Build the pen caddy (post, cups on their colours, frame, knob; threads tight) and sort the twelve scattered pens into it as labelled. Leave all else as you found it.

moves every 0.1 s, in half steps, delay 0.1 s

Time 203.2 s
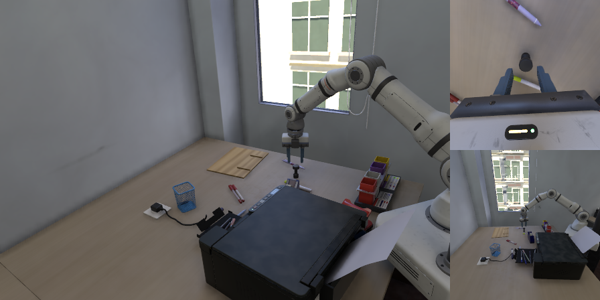C527 R559685575500600500598500481044e601574510

R504514504
R506532506
R504546504
R502546502
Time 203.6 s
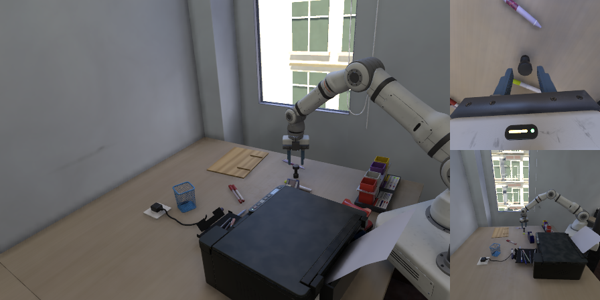C527 R560689575500600500598500481044e601576511

R500536500
R500526500
R500514500
hold
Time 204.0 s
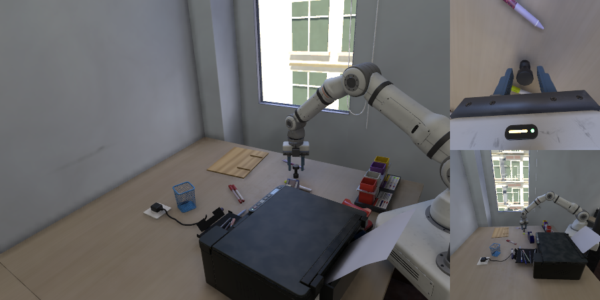C527 R560696576500600500598500481044e600580513

hold
R500498498500500500481
hold
hold
hold
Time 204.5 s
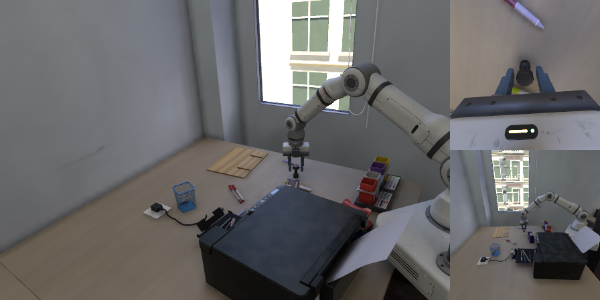C527 R560696575500600500598500481037e600581513

hold
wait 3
R500480500
R502458500500498500500
R508436496500490500500
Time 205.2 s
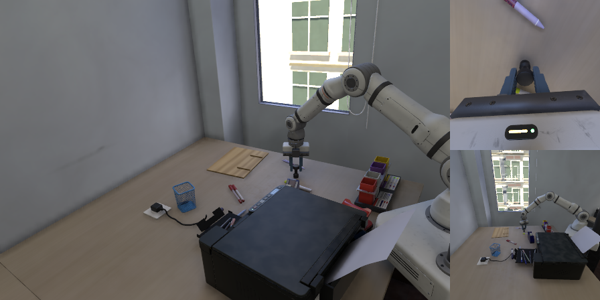C527 R560695575500600500598499481029e600580513

R519428489500478500500
R543428476500458500500
R568434460500442500500
R587446449500428500500
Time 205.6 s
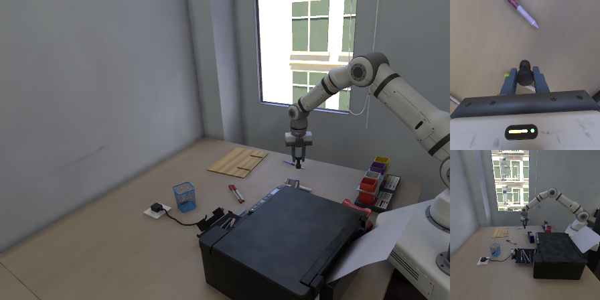C527 R564682573500600500600500496029e605570508

R593456445500422498500
R595464445500414498500
R595466445500410498500
R597466444498408498500
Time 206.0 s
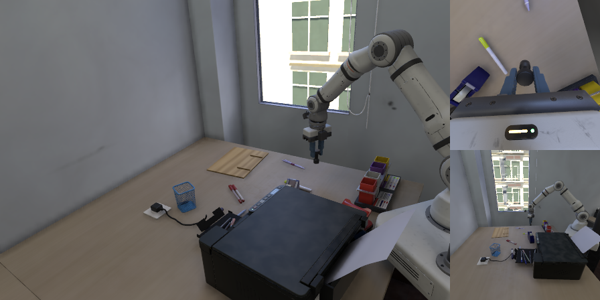C527 R582672563500600501588500548029e616554499

R595466445498408498500
R595466445500408498500
R595466445500408498500
R597468442500412498500
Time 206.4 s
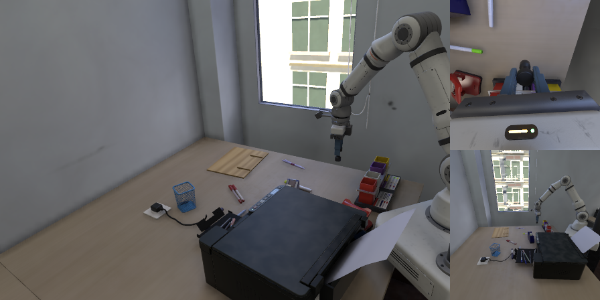C527 R601665551500600500542500591029e628542489

R597470444500418500500
R597480444500424500500
R591494447500432498500
R566522460500450498500
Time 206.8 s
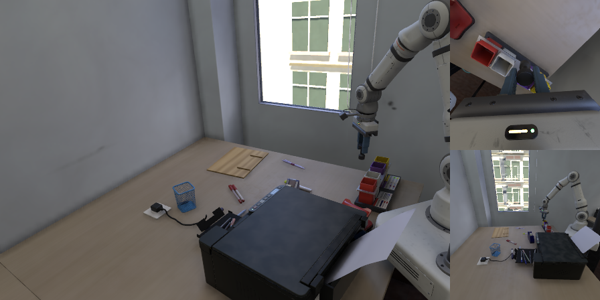C527 R620660540499600501485499599029e639534476

R539544478498466498500
R516548493498482498500
R506538500
R500520498
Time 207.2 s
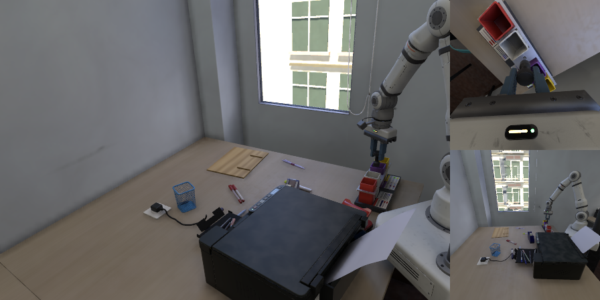C527 R630666534500600500459500591029e641535477

hold
hold
hold
R500502502
R500506502
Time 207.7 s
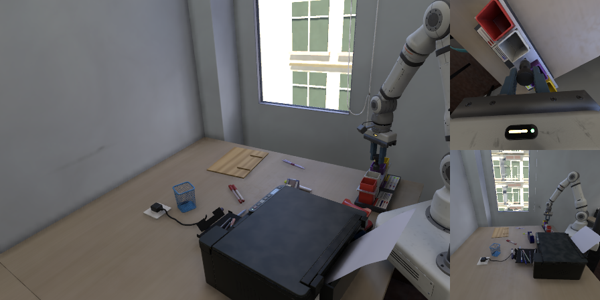C527 R630669534500600500459500591029e641535479

R500510500
R498510500
R498510498
R498510500
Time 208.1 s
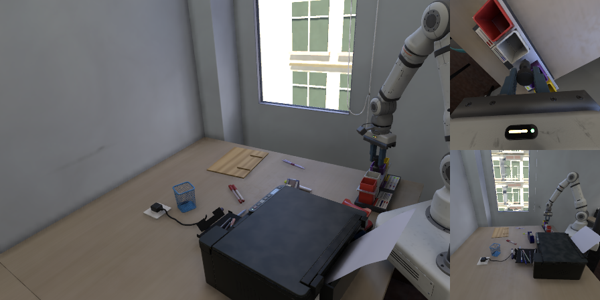C527 R630671534500600500459500591029e641536480

R500510500
R500510500
R500510500
R500510500
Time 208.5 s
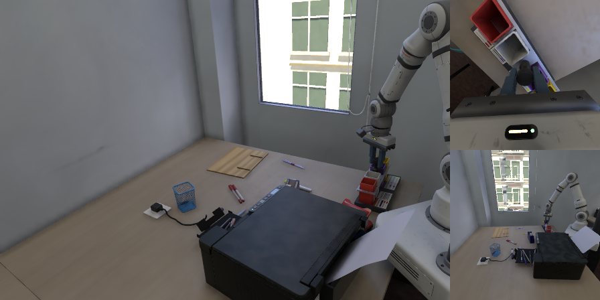C527 R630673534500600500459500591029e640537482

R500510500
R500498500
hold
hold
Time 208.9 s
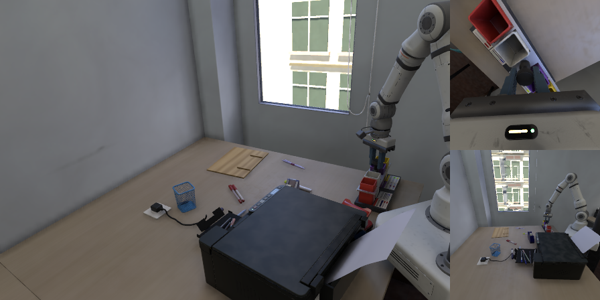C527 R630674534500600500459500591029e640538483

hold
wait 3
R500502500
R500504500
R500504500
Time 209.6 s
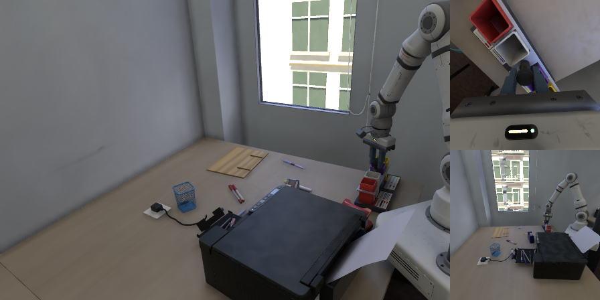C527 R630674534500600500459500591029e640537483

R500504500
hold
R500504500
R500504500
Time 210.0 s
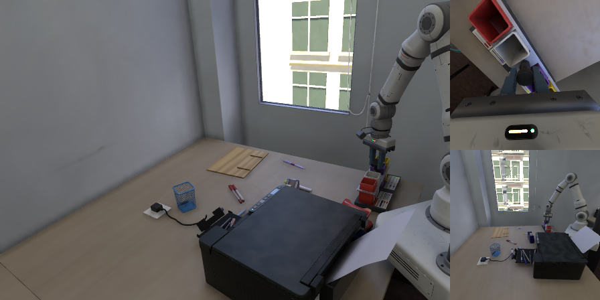C527 R630675534500600500459500591029e640538484

R500504500
R500504500
hold
R500504502
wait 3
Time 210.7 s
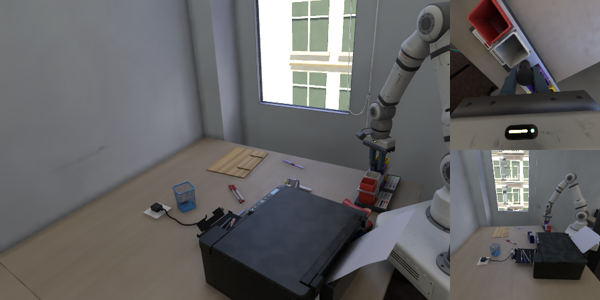C527 R630675534500600500459500591029e640538484

R500504500
R498504500
R498504502
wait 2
R498504504
R500502504
R502504504
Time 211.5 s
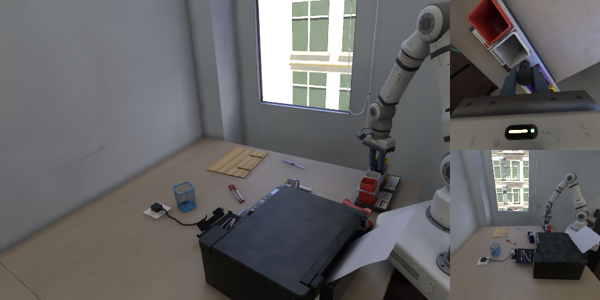C527 R630675534500600499459501591029e640538484

hold
R502504502
hold
R502502500
hold
R502504498
R500504498
